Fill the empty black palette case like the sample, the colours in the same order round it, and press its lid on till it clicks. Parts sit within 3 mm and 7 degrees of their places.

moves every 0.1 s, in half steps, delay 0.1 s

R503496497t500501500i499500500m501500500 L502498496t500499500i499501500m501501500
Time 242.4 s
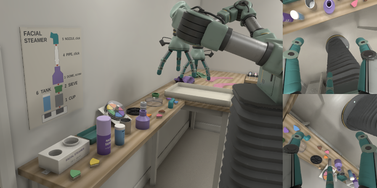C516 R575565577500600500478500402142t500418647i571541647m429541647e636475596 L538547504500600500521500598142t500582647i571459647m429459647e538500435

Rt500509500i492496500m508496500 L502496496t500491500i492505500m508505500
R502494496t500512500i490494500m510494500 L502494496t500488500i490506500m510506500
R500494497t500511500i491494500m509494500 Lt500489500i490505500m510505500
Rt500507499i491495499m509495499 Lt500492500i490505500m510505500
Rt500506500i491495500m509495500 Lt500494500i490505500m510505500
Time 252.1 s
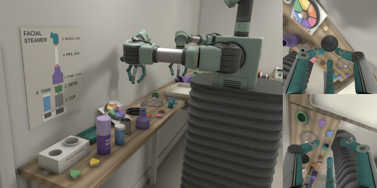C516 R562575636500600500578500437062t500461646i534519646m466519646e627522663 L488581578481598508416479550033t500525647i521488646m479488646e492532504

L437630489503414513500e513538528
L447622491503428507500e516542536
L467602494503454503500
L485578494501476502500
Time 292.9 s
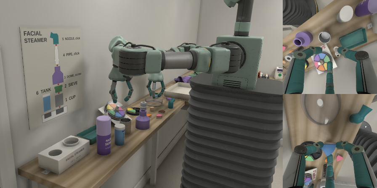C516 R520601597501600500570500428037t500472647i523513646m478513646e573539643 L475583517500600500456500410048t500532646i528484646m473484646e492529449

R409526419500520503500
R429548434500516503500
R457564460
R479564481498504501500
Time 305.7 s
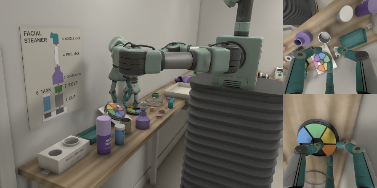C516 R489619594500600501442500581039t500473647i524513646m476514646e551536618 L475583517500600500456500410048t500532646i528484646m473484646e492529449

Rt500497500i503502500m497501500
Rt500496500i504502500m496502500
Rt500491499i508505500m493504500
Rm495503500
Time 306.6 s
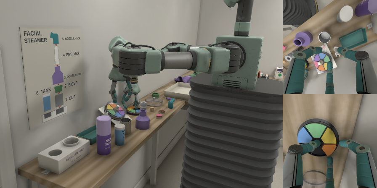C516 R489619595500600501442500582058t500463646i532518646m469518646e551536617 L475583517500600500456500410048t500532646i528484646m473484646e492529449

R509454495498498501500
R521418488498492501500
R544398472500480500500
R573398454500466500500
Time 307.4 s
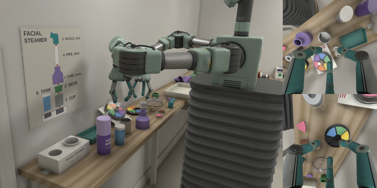C516 R508598581499600501418499558058t500463647i532519646m469518646e558518628 L475583517500600500456500410048t500532646i528484646m473484646e492528449

R604536432499450498500
R581566448499462498500
R551582467499476498500
R526582484
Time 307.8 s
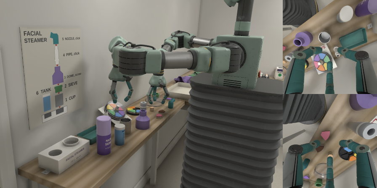C516 R526606570500600501405500531058t500463647i532519646m469518646e557523627 L475583517500600500456500410048t500532646i528484646m473484646e492528449

R510560497
R504532499
R503510500
R503500500
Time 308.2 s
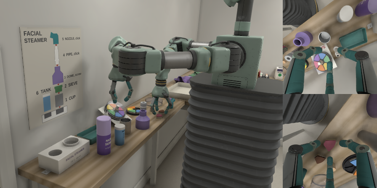C516 R528616568500600500404500529058t500463647i532519646m469518646e556529626 L475583517500600500456500410048t500532646i528484646m473484646e492528449

hold
hold
hold
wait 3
R503510500500498500500t500505500i497498500m503498500
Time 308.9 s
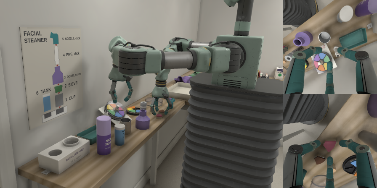C516 R528616568500600500404500529058t500463647i532519646m469518646e556529626 L475583517500600500456500410048t500532646i528484646m473484646e492528449

R500522500
R500526500t500505500i497498500m503498500
R501520502t500505500i497498500m503498500
Rt500505500i497498500m503498500
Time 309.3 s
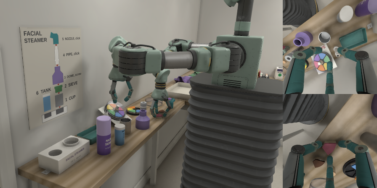C516 R527620568500600500404500528048t500469646i529516646m472516646e556532625 L475583517500600500456500410048t500532646i528484646m473484646e492528449

Rt500505500i497498500m503498500
R503498500t500505500i497498500m503498500
Rt500505500i497498500m503498500
Rt500501500i499500500m501500500
Rt500504498i496498498m505497498
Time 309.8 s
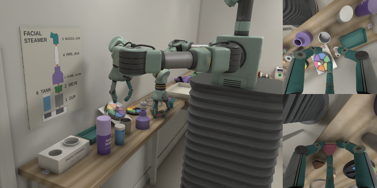C516 R527621568500600500404500528041t500474647i526515646m474515647e556532625 L475583517500600500456500410048t500532646i528484646m473484646e492528449

Rt500505498i495497498m506496498
Rt500506498i494496498m506495498
Ri495496499
hold
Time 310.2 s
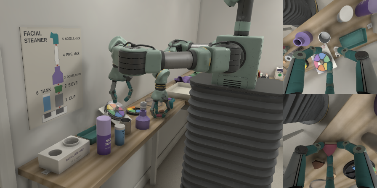C516 R527621568500600500404500528039t500475647i525515646m476515646e556532625 L475583517500600500456500410048t500532646i528484646m473484646e492528449

hold
R503486500
R501470502
R498448504500506500500
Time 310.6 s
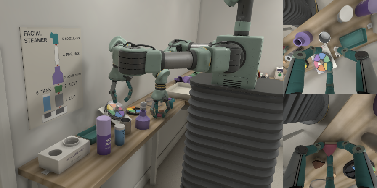C516 R527619568500600500404500528039t500474647i525515646m476515646e556530625 L475583517500600500456500410048t500532646i528484646m473484646e492528449

R493436511500518500500
R481446521500540500500
R468468534500562500500
R455486544500580500500
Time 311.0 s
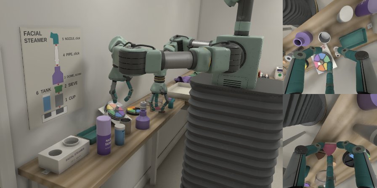C516 R525610571500600500410500543039t500474647i525515646m476514646e557525627 L475583517500600500456500410048t500532646i528484646m473484646e492528449

R450496550500590500500
R448498550500594503500e508526509
R449498551501596502500e506530508 Le499504506
R448498550501596502500i496495498
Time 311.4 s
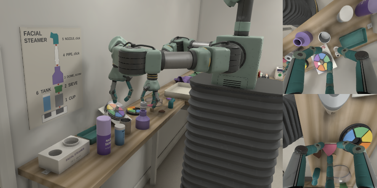C516 R515610580500600500447500585039t500474647i525515646m476514646e559528629 L475583517500600500456500410048t500532646i528484646m473484646e492528449

R449496551500596500500
R449498549501594502500
R451496547501592502500
R457498542501580502500
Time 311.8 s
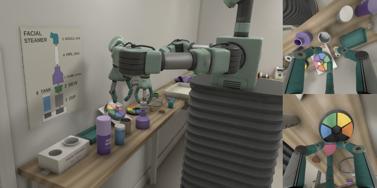C516 R504610590501600500513500599039t500474647i525514646m476514646e559533629 L475583517500600500456500410048t500532646i528484646m473484646e492529449

R466502535500564503500
R479518522501540502500
R492530512501522502500
R500528503i496496499m504495499
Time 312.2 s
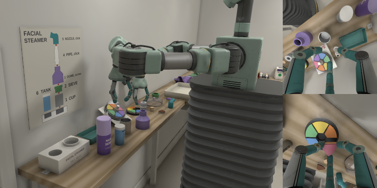C516 R498612595500600500543500590039t500474647i525514646m476514646e558535628 L475583517500600500456500410048t500532646i528484646m473484646e492529449

R503516500
hold
hold
hold
hold
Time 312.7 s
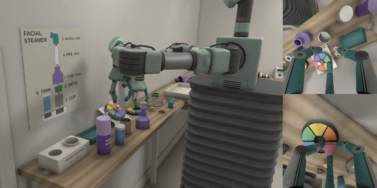C516 R498615595500600501544499590039t500474647i525514646m476514647e558538628 L475583517500600500456500410048t500532646i528484646m473484646e492529449

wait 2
R505504503
R505512503500502500500
R505516503
R504516502
R503512500
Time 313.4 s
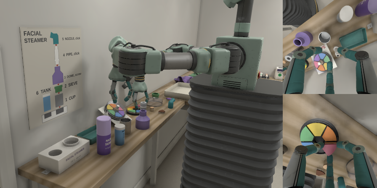C516 R499617595500600501545499589039t500474647i525514646m476514647e558539628 L475583517500600500456500410048t500532646i528484646m473484646e492529449

R503508500
hold
hold
Rt500504499i498497499m503496499
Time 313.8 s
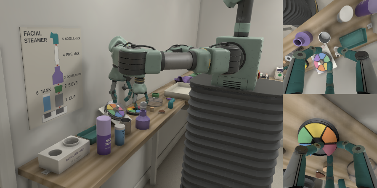C516 R499619595500600501545499589039t500474647i525514646m476514647e558540627 L475583517500600500456500410048t500532646i528484646m473484646e492529449

Rt500501500i499499500m501499500
Rt500499500i501500500m499501500
Rt500498500i502501500m498501500
Rt500497499i503502500m497502500
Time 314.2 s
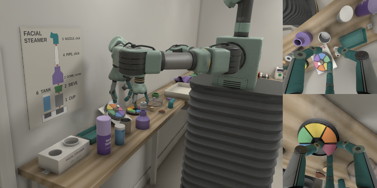C516 R499619595500600501545499589041t500472647i526514646m475514647e558540627 L475583517500600500456500410048t500532646i528484646m473484646e492529449

Rt500496499i504503500m496502500
Rt500492500i507504500m494503500
Rt500493500i504503500
R503498500m497502500
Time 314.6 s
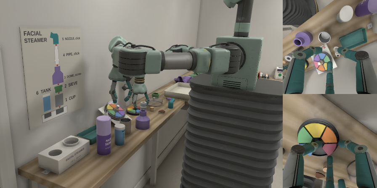C516 R499619595500600501545499589054t500466647i531518646m470517647e558540627 L475583517500600500456500410048t500532646i528484646m473484646e492529449

hold
R503496500
R504486502
R505470503
R514444514498498501500
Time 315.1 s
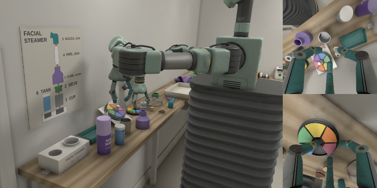C516 R499618595500600501545499589058t500463647i532519646m468518647e558540627 L475583517500600500456500410048t500532646i528484646m473484646e492529449

R530426527498496501500
R554436554500492500500
R576458575499488498500
R591482594499486498500
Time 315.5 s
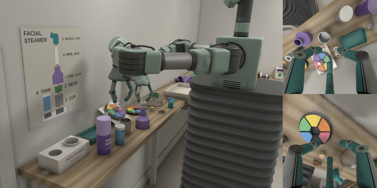C516 R507607604500600500541500591058t500463647i532519646m468518647e567531638 L475583517500600500456500410048t500532646i528484646m473484646e492529449

R599492600499484498500
R601498603500484500500
R601498603500484500500
R601496603502486499500
